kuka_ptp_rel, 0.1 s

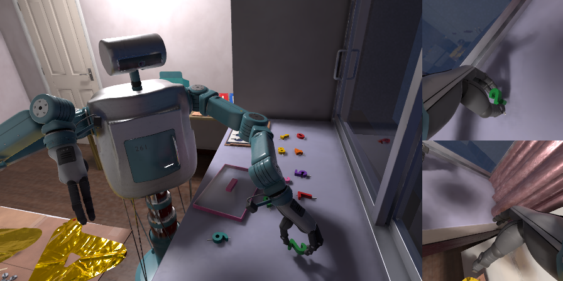R joints 97 52 -62 117 -108 98 -122, 471 -227 246, 0 0 -100, 100 0 0, 96, tips 15 -12 123, 21 106 124, 4 106 125. L joints 82 23 -77 58 42 -76 69, 676 241 38, 0 0 -100, -85 -52 0, 40, tips 15 -18 124, 22 -74 125, 4 -74 125. Torso joints 379. Base. Camera 1020 -144 622, -81 36 -46, 44 90 -7

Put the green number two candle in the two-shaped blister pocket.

L: PTP_REL {A1 0.61, A2 0.05, A3 0.39, A4 0.22, A5 0.23, A6 -0.78, A7 -0.41}
L: GRIP(25.5)
